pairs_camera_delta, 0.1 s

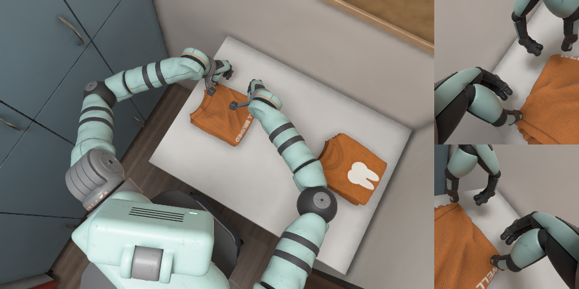R 104 -152 1128, -18 24 95, 22 -94 28, 30, tips 13 18 104, 18 60 105, 4 61 105. L 15 -210 1149, 1 35 94, -75 63 -23, 30, tips 12 -18 105, 18 -61 105, 4 -60 105. Base. Camera 1146, 0 -23 -97

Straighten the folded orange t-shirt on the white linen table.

R: position x=+7 y=-2 z=+6 rotation rx=-1.4 ry=+1.0 rz=+3.1 grip=-1 thumb thumb_x=+0 thumb_y=+0 thumb_z=+0 index index_x=+0 index_y=+0 index_z=+0 middle middle_x=+0 middle_y=+0 middle_z=+0 | L: position x=+1 y=+3 z=+7 rotation rx=-0.1 ry=-0.5 rz=-0.6 grip=+1 thumb thumb_x=+0 thumb_y=+0 thumb_z=+0 index index_x=+0 index_y=+0 index_z=+0 middle middle_x=+0 middle_y=+0 middle_z=+0 | base forward=+0 left=+0 turn_left=+0.0
